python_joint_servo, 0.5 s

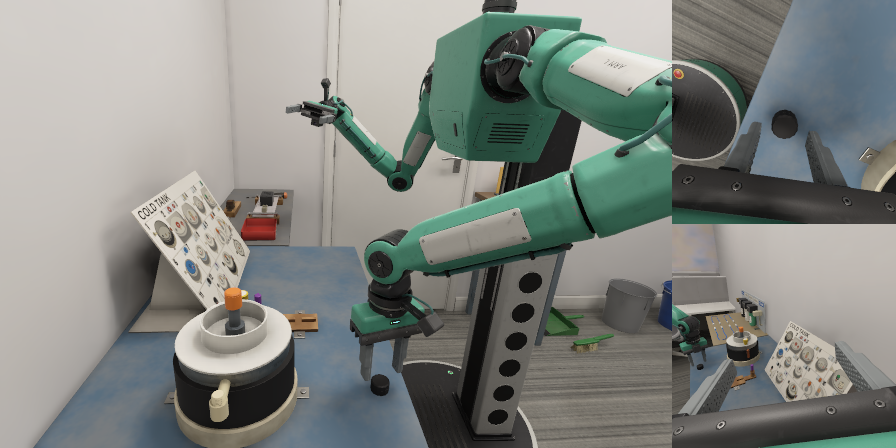R joints 8 27 12 124 -84 69 -52, 515 -222 432, 44 89 -8, 88 -42 21, 110. L joints 7 77 -50 114 -123 59 148, 351 450 46, 0 0 -100, 95 31 0, 50. Torso joints 815. Base. Camera 466 941 471, -5 -95 -32, -100 4 4
right.servo_j([0.146, 0.478, 0.209, 2.163, -1.463, 1.207, -0.906])
right.gripper.move(0.110)
left.servo_j([0.130, 1.346, -0.869, 1.988, -2.149, 1.032, 2.586])
left.gripper.move(0.050)
torso.move(0.815)
base.move(0.000, 0.000, 0.000)

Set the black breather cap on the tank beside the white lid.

left.servo_j([0.116, 1.280, -0.884, 1.917, -2.196, 1.011, 2.572])
